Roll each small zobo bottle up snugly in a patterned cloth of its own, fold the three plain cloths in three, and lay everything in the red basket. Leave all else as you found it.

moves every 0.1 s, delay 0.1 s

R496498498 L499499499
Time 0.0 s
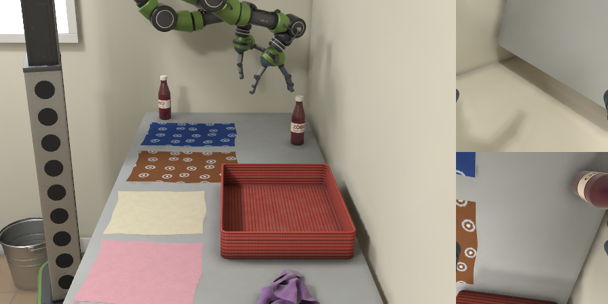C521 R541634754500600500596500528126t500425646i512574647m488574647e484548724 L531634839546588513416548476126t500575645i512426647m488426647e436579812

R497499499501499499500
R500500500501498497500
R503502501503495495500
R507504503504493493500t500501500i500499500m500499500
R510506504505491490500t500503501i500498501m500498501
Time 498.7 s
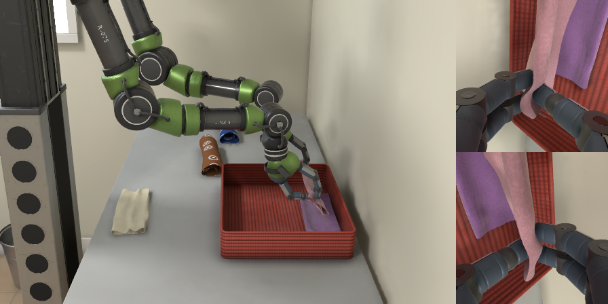C521 R559661586571571499571429499000t500495641i512508644m488509644e448593567 L559661639571571499429571501000t500506645i512495647m488494647e449592663

R519525499 L519524500
R513521500 L513521500
R507517500 L507517500
R502515500 L503515500
R499514500 L500514500
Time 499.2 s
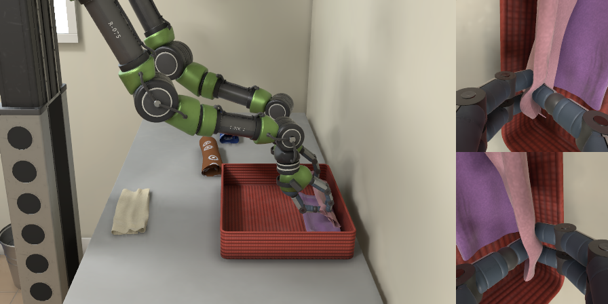C521 R566670586571571499571429499000t500495641i512508644m488509644e459588569 L566670638571571498429571501000t500506645i512495647m488494647e460587661

R497514500 L498513500
R496513500 L495513501
R495513500 L493513501
R493512500 L492513501
R491512500 L492512500
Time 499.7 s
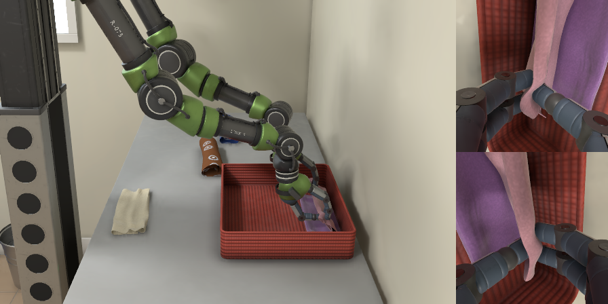C521 R566675586571571499571429499000t500495641i512508644m488509644e461587570 L565675639571571498429571501000t500506645i512495647m488494647e462586660

R491510500 L492511500
R491509500 L492509500
R493507500 L493508500
R494506500 L493506501
hold
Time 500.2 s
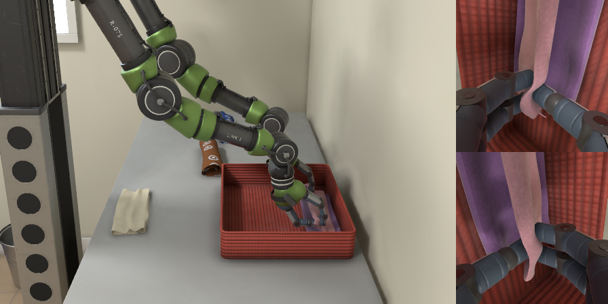C521 R563680586571571499571429499000t500495641i512508644m488509644e460587570 L562680639571571498429571501000t500506645i512495647m488494647e462586660

hold
hold
L499499500
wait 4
R498498500
hold
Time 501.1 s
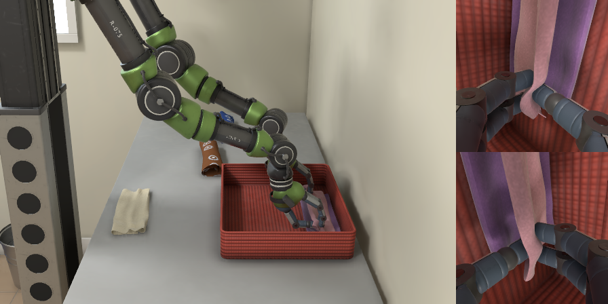C521 R562681586571571499571429499000t500495641i512508644m488509644e460588570 L562681639571571498429571501000t500506645i512495647m488494647e462586660

hold
hold
R501498500t500516491i500485493m500485493 L501499500m500522488
R503498499t500515492i500486494m500487494 L504498500t500479488i500517491m500516491
R504497499t500510496i500490496m500491497 L505497500t500495496i500502497m500502497
R503497499t500498501i500501500m500500501 L504497500t500502499i500497499m500498499
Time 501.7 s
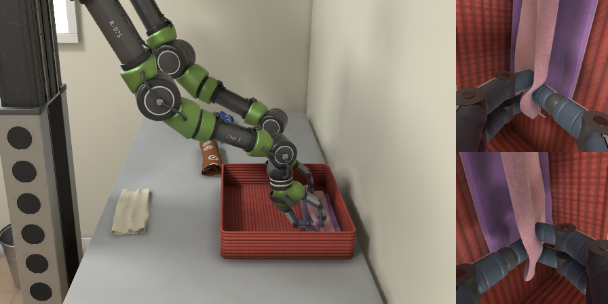C521 R562680586571571499571429499000t500495641i512508644m488509644e460587570 L562680639571571498429571501000t500506645i512495647m488494647e462586660

R503496500t500489504i500507502m500506502 L502497500t500512500i500489500m500489500
R502496500t500487504i500509502m500508502 L502496501t500508501i500493500m500493501
R502496499t500487503i500509501m500509501 L501496502t500511501i500489500m500489501
R501496497500500501500t500494501m500505501 L501496504500500501500t500504500i500495500m500495500
R500496493t500496500i500504500m500504500 L500497507t500505500i500494500m500494500
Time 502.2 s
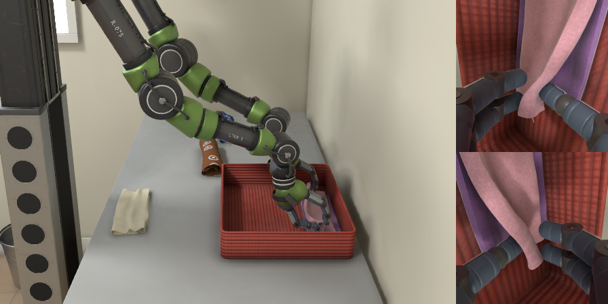C521 R564679585571571499571429499016t500483645i512516646m488516646e462587570 L564680639571571498429571501013t500516645i512486646m488485647e464585659

R498497491t500496500i500504500m500504500 L499497509t500503500i500496500
R497497487t500497500 L498497513t500504500i500496500m500496500
R496497485t500497500i500504500m500504500 L497497515t500504500i500496500m500496500
R496496484t500498500 L497496516
R495497484t500497500i500503500m500503500 L496497517t500504500i500496500m500496500
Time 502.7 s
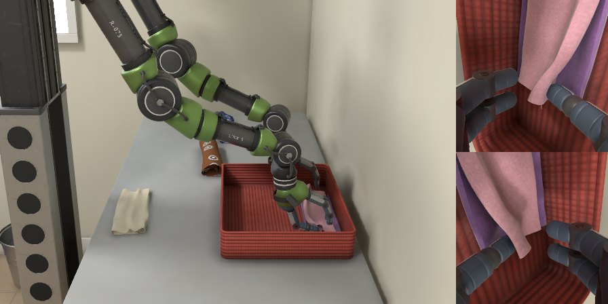C521 R564678582570572499572430499027t500477646i512522646m488522647e461588568 L564679643570572498429570501027t500522645i512479646m488479647e463586661

R495498485 L496497516
R496498487t500497500i500503500m500503500 L496497514t500503500i500497500m500497500
R496498490 L497497510t500502500i500498500
R496497492t500497500i500503500m500503500 L496497508t500503500i500497500m500497500
R495493495 L496494505
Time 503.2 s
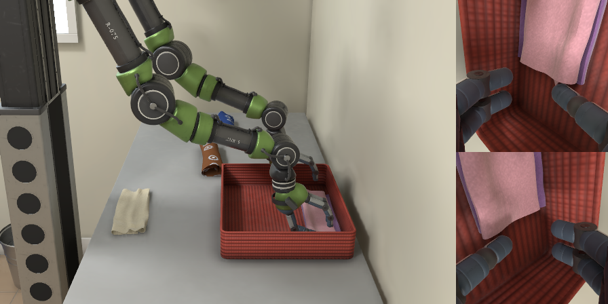C521 R562678576570572499572430499035t500473646i512526646m488525647e458589566 L563678648570572498428570501035t500527645i512474646m488474647e460588664

R494488497500500501500t500496500i500504500m500504500 L495489503500500501500t500504500i500496500m500496500
R493483499 L493483501
R492479500500500501500t500497500i500504500m500504500 L491479500t500504500i500496500m500496500
R490477501500500501500t500497500i500503500m500503500 L489477500500500501500i500497500
R488476501500500501500t500496500i500504500m500504500 L488476500500500501500t500504500i500496500m500496500
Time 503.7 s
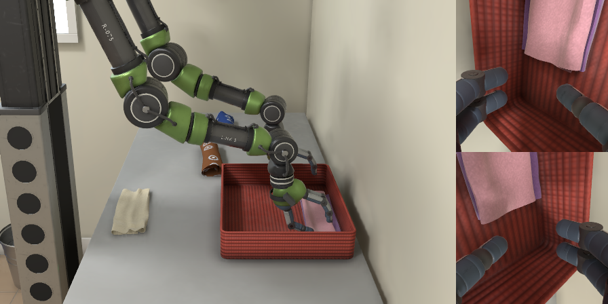C521 R561674574569572499572431499043t500469646i512530646m488529647e453591565 L561674650569572498428569501044t500531646i512470647m488470647e455590665

R487476502500500502500t500496500i500504500m500504500 L486476499500500502500
R486477503t500496500i500504500m500504500 L485477498t500504500i500496500m500496500
R485478505500500502500t500497500i500504500m500504500 L484478496500500502500t500503500i500496500m500496500
R484480506500500502500t500496500i500504500m500504500 L484480495501500502500t500504500i500496500m500496500
R485483506 L485483495501500502500i500497500
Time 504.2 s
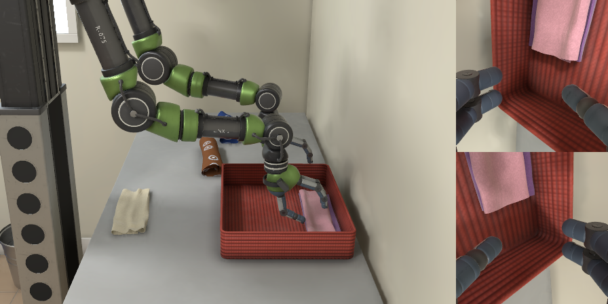C521 R555664575567574499574433499054t500464646i512535646m488535647e447593565 L556665649568574498426568501054t500536645i512465646m488465647e448593666

R487486505500500502500t500498500 L487486495
R491491504 L491491496500500501500
R494495502 L495495498
hold
hold
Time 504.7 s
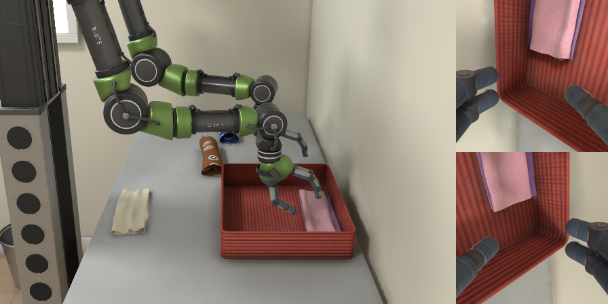C521 R551659577566575499575434499059t500461646i512538646m488538647e443594565 L551659647566575499425566502059t500539645i512462646m488463647e444594666

hold
R493498502t500499500i500501500m500501500 L493498500t500501500i500498500m500498500
R486496504t500496500i500504500m500504500 L485496499500500501500t500504500i500496500m500496500
R474494507500500501500 L473494498
R465492509i500504500m500504500 L464491497500500502500t500504500i500496500m500496500
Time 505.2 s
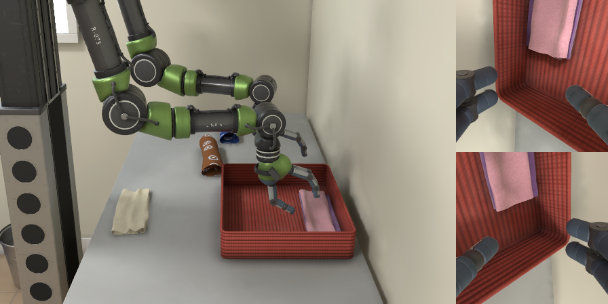C521 R549659578565576499576435499061t500460646i512539646m488539647e441595564 L550659647566575499425566502062t500540645i512461646m488461647e443594666

R458491511500500502500t500497500i500504500m500504500 L457491497500500502500t500503500i500496500m500496500
R454491511500500503500t500496500i500504500m500504500 L454491497500500503500t500504500i500496500m500496500
R453492511500500503500t500495500i500504500m500504500 L452492497500500503500t500504500i500496500m500496500
R453493510500500504500i500504500m500504500 L453493497500500504500t500504500i500496500m500496500
R453495510500500504500t500496500i500505500m500505500 L453494497500500504500t500504500i500495500m500495500
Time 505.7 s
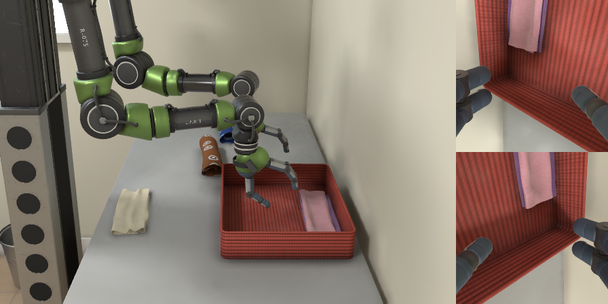C521 R534656582563577499577437499073t500454646i512545646m488544647e428597563 L534656646563578499422563502073t500546646i512455646m488456647e429597669

R453496509500500505500t500496500 L453496496500500504500t500504500
R453497508500500505500t500495500i500505500m500505500 L452497496500500505500t500505500i500495500m500495500
R452497507500500505500t500496500 L452497496500500505500
R452498507500500506500t500495500i500505500m500505500 L452498497500500506500t500505500i500495500m500495500
R452498507500500506500t500496500i500504500m500504500 L453498497500500506500t500504500i500496500m500496500
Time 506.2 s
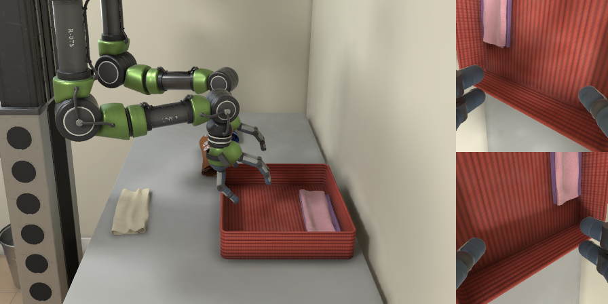C521 R515654585558581499581442499085t500448646i512551647m488551647e414597559 L515655644558581499419558502086t500552646i512449647m488449647e415597673

R453498506500500507500t500495500i500505500m500505500 L453498497500500507500t500505500i500495500m500495500
R453498506501500507500t500496500i500504500m500504500 L453498496500500507500t500504500i500496500m500496500
R453498505501500508500t500496500i500505500m500505500 L453499496500500508500t500504500i500496500m500495500
R454499504501500508500t500496500i500504500m500504500 L454499496500500508500t500504500i500496500m500496500
R461499503500500507500 L461499497500500507500
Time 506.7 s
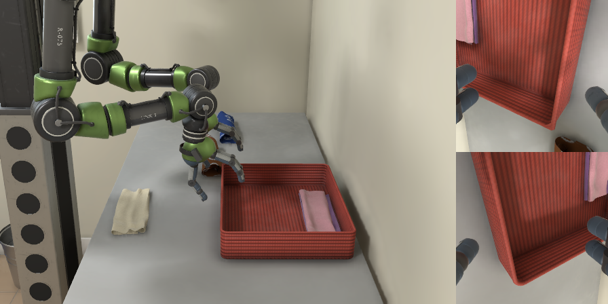C521 R498654587552586499586448498097t500442646i512556647m488556647e404595554 L498654643552586499414552502097t500558646i512444647m488444647e405595678

R470500502500500506500 L470499498500500506500
R481500502 L481500499
hold
hold
hold
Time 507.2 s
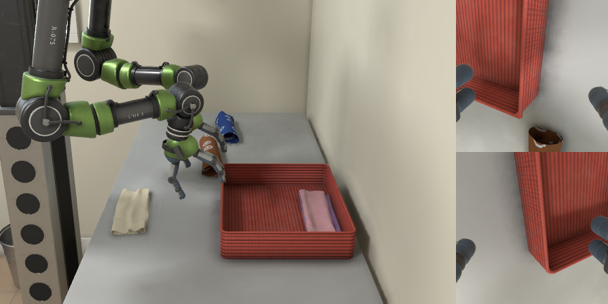C521 R485654588544590499590456498103t500439646i512559647m488559647e398594550 L485654642544590499410544502103t500561646i512441647m488441647e400594682

R500499500
hold
B497500500
B489501500
B476503500
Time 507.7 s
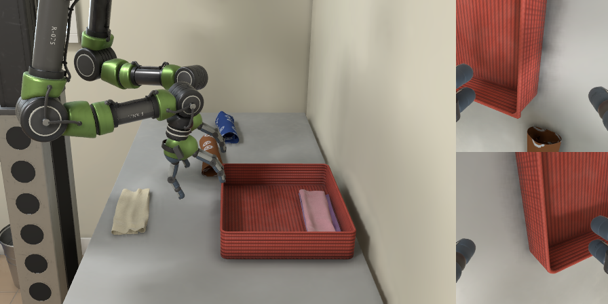C521 R484654588544590499590456498103t500439646i512559647m488559647e398594550 L484654642544590499410544502103t500561646i512441647m488441647e399594682

B463504500
B452505500
B444506500
B439507499
B436507499
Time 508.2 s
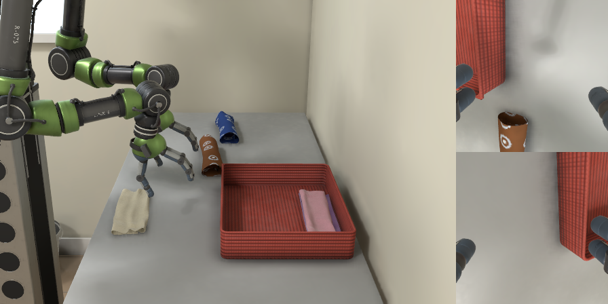C521 R460654591544590499590456498103t500439646i512559647m488559647e377594552 L460654644544590499410544502103t500561646i512440647m488441647e378594685

B435506500
B437506500
B443506500
B450505500
B459504500
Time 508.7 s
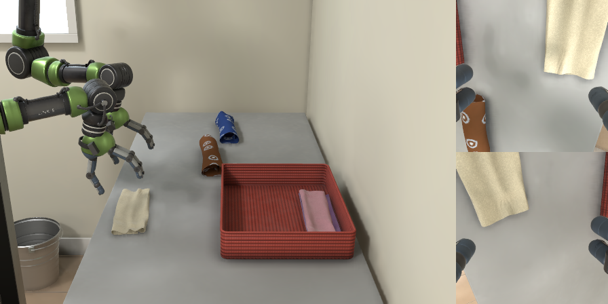C521 R427654594544590499590456498103t500439646i512559647m488559647e344594556 L427654648544590499410544502103t500561646i512440647m488441647e346594688

B470503499
B483502499
hold
hold
hold
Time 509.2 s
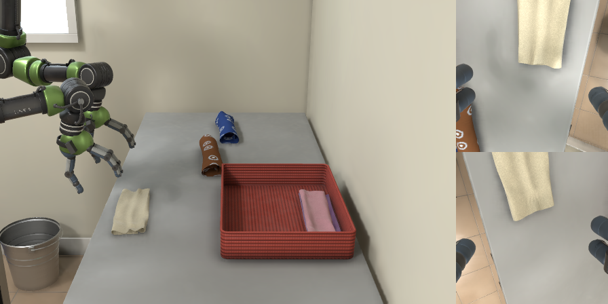C521 R416654595544590499590456498103t500439646i512559647m488559647e331594558 L416654649544590499410544502103t500561646i512440647m488441647e332594689

hold
hold
hold
R496506500500500500500 L495506500500500500500 B500500500
R498515500500500501500 L494514499500500501500
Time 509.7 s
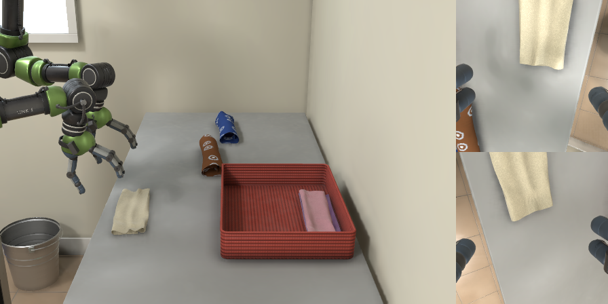C521 R417654595544590499590456498103t500439646i512559647m488559647e331594557 L417654649544590499410544502103t500561646i512440647m488441647e332594689

R499526499500500502500 L492524499500500502500
R498532499500500502500 L490531499500500502500
R497536499500500502500 L489535499500500502500
R495537499 L489537499
R496538499500500501500 L491538499500500501500
